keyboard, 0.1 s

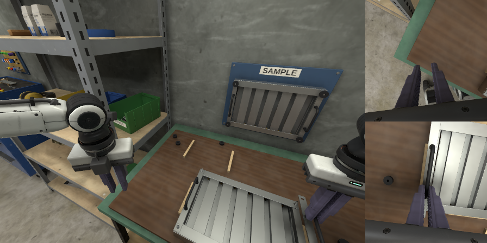R 332 393 192, -1 100 -2, -91 0 42, 7. L -189 387 269, -2 100 8, 98 0 20, 22. Base. Camera 505, 0 52 86, 100 0 0

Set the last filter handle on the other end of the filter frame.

R> a1 f4 w1 x7
